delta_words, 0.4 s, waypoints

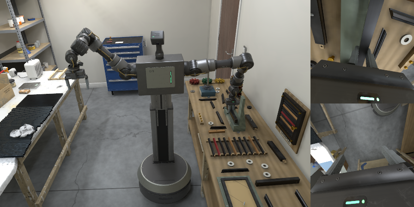R -529 644 1380, 0 100 0, 100 0 1, 110. L 615 1121 1780, 0 100 0, -100 0 0, 21. Base. Camera 2001, -2 49 87, 100 5 0

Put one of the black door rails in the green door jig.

R right 0 L right 7 down 4 away 1 tipaway 0 close 21 B500500500
